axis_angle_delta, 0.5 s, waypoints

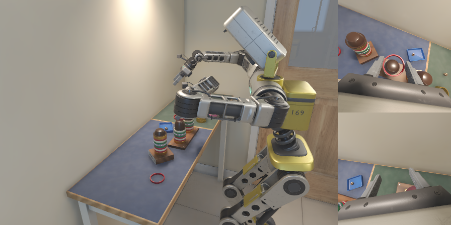R 540 -379 195, 66 13 -74, 21 -98 1, 76. L 420 32 161, 67 0 -74, 0 -100 0, 58. Base. Camera 190 1043 640, 24 -88 -41, -97 -25 -3

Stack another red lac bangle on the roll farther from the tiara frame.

right position: 0.0 0.0 0.0; rotation: -0.02 0.04 -1.00 0.7
left position: 0.0 0.0 -5.4; gripper: 5.5
base: 0.0 0.0 0.0
